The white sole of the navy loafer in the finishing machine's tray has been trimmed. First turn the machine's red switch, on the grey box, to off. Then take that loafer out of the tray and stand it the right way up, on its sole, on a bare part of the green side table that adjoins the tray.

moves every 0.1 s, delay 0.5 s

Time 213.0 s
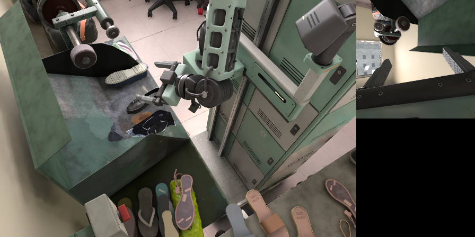C558 R474647381422538549457523413110e530559407

R501499500
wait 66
R497499496496500499500
R493499491491500497496
R487498483484500494500
R483496477478500493494
R480494472473500492500
R480494470471499492500
R482495469471499493496
R483496469470499493493
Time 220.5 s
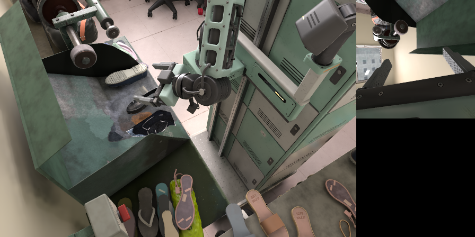C558 R472647378423547544458515411110e529558410

R487497468470500493500
R490499468470501493497
R494502468471502492500
R497505468471502491497
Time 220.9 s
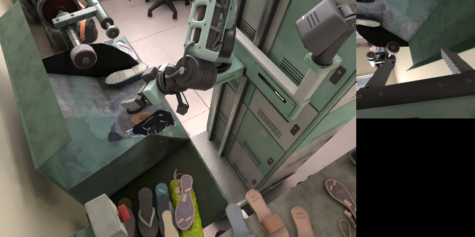C558 R464645366430567523458486410100e529557419

R500508468471503490500
R504511469472504488497
R507512469473505487500
R509513470474506486497
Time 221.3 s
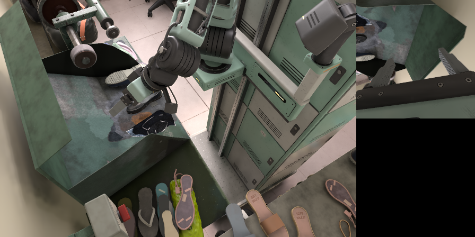C558 R459645353437578494454457423094e528556423

R511514471475507485500
R511515473476508484500
R511512477479508485500
R509511481482508487500
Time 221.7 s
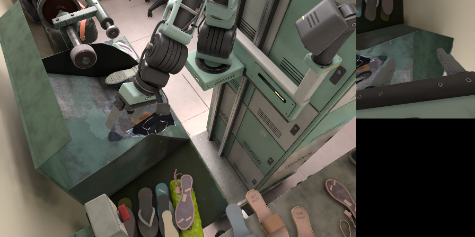C558 R460648341449579467442440446088e527556422

R509509484484507488495
R510511482483508486500
R511511480481510483500
R512513479480511481500e477506488
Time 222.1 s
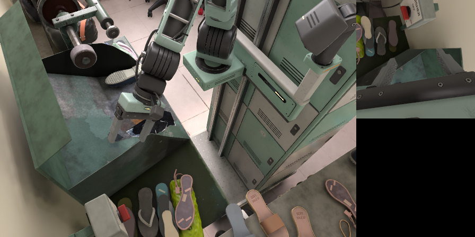C558 R464654330460575447424441472085e524557417

R510512480480512481495e477507487
R508511482480513481500e477508486
R508511483481513481500
R506510485481513481500
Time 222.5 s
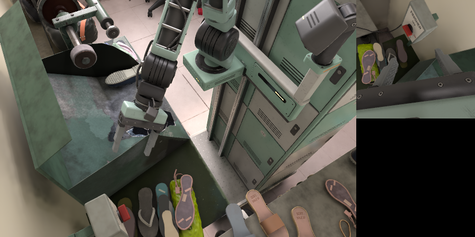C558 R467658323467568435412453495080e518559414

R505510485481514481495
R503510486482514481500
R502509487482515481500
R500509489482515481500
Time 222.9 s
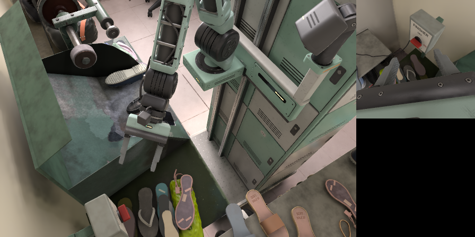C558 R470663316471557423404479520075e509562409

R500509489482515481496
R498510490482515482500
R498510490481515482497
R497510491481516483500
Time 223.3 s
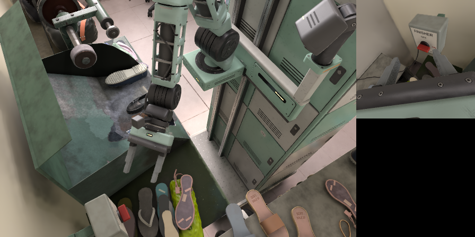C558 R471667310469545416409512540070e501567401

R496510491481516483500
R496511492481516484500
R495511492480516484495
R497512493480517485500
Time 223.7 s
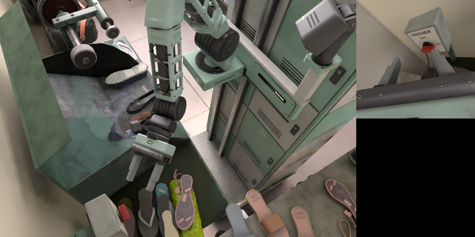C558 R471671306462533414426545550063e491574393

R498512493480517486500
R499513493480517487500
R499513493479518487495
R501513494478518488500
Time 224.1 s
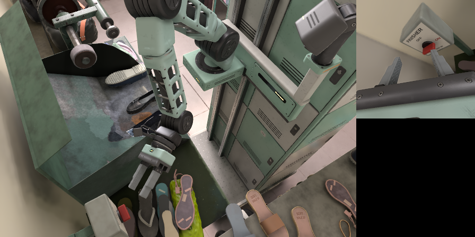C558 R469675303449521417451573548058e483585384

R503513494478518490500
R505514495479518491500
R507514496480517492496
R507511498485514494500e507530479
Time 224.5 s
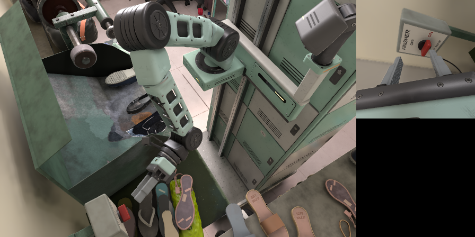C558 R467681300433511426478591534053e477600373

R506508499490510497500e513516482
R504503499495505499500e512505489
R502501500
hold
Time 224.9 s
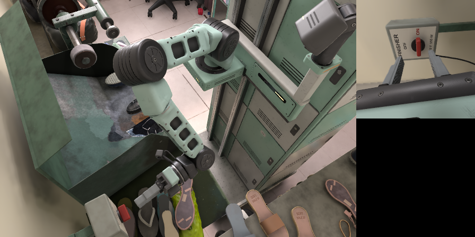C558 R469686298418502443496599509049e475617363

R501498500500500500500
hold
hold
hold
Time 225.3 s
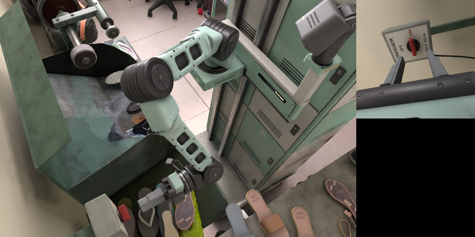C558 R470689298413500450500600500049e479622358

hold
hold
hold
hold
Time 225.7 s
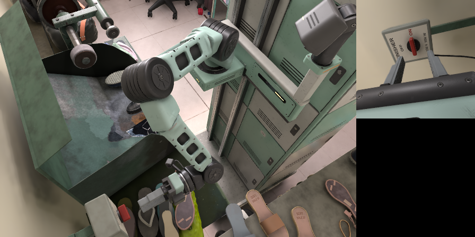C558 R470688297413500450500600500049e479622358

hold
hold
hold
hold
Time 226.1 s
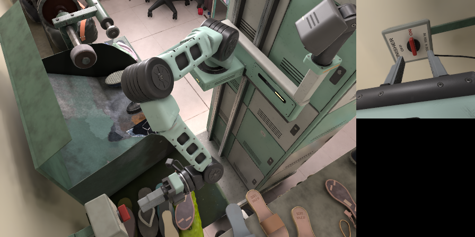C558 R470688297413500450500600500049e479622358

hold
hold
hold
hold
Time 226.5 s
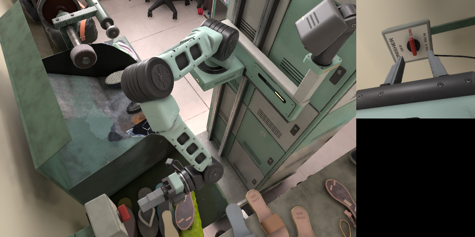C558 R470688297413500450500600500049e479622358

hold
hold
hold
hold
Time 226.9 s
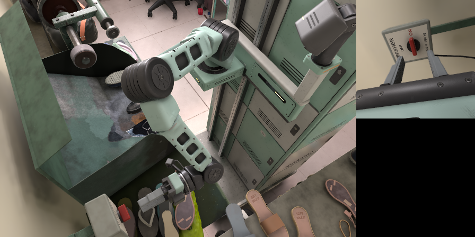C558 R470688297413500450500600500049e479622358

hold
hold
hold
hold
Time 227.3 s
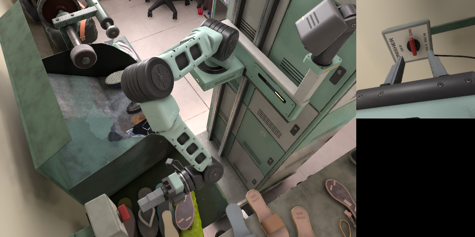C558 R470688297413500450500600500049e479622358

hold
R494498498500500500497e503494500
R486497494499500500493e506489500
R480495491e504489502
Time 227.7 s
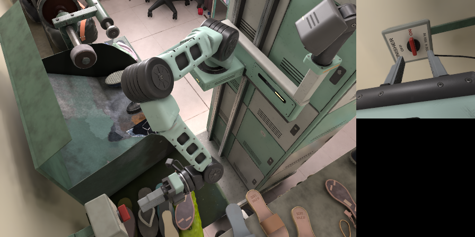C558 R470688297413500450500600500049e479622358

R479496490500500500491
R480497490
R483498491
R491499494
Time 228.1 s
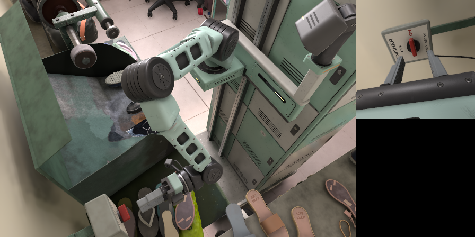C558 R468688296413500450500600500049e480620358

hold
hold
R501499501500500500460
hold
